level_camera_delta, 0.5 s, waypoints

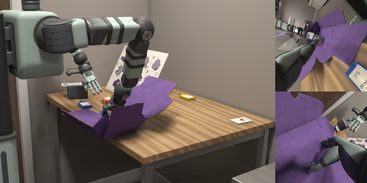R -121 535 1486, 3 100 5, -59 -2 81, 81, tips 13 -12 103, 18 89 104, 4 89 104, -10 90 102. L -221 460 1733, 27 96 0, -36 10 93, 23, tips 47 -87 62, 22 -116 87, 3 -129 86, -15 -122 82. Base. Camera 1307, 0 25 97, 100 -1 0

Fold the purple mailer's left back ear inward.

R502511497498500499500t500502501m500501501r500500500 L533572587501518484501t500500500i501496495m500500500r500500500 B500500500
